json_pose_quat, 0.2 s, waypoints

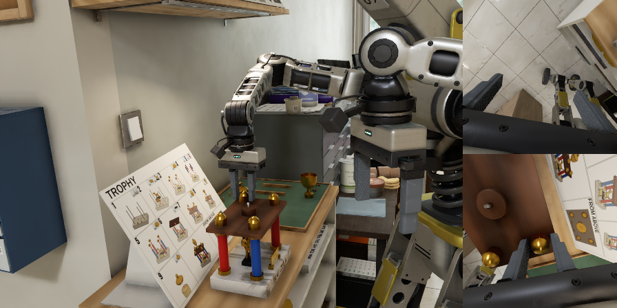R 448 -133 167, 0 0 -100, 79 -61 0, 33. L 342 344 305, 0 0 -100, 0 -100 0, 110. Base. Camera 629 843 535, -15 -96 -25, -98 17 -6
{"right": {"position": [0.448, -0.133, 0.167], "rotation": [0.001, -0.897, -0.441, 0.000], "gripper": 0.033}, "left": {"position": [0.342, 0.344, 0.305], "rotation": [0.000, 1.000, 0.001, 0.000], "gripper": 0.110}, "base": [0.000, 0.000, 0.000]}

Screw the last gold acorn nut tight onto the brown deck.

{"right": {"position": [0.448, -0.132, 0.167], "rotation": [0.001, -0.765, -0.644, 0.000]}}
